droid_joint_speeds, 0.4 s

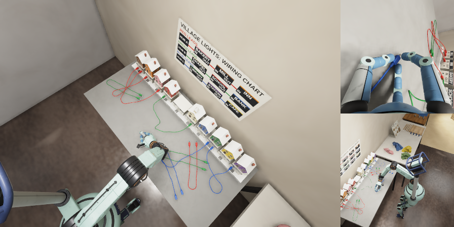R joints -3 52 97 -106 -56 88, 482 228 17, -3 80 -60, 85 34 41, 20, tips 0 -15 144, 17 10 146, -15 12 146. Torso joints 285. Base. Camera 388 -84 1247, 27 23 -93, 74 -67 5

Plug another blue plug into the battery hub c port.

[0.00, 0.00, 0.00, 0.00, 0.00, 0.00, 1.00, 0.000, 0.018, -0.008, -0.027, -0.015, -0.013, 0.026, -0.017, -0.013, 0.000, 0.000, 0.000, 0.000]
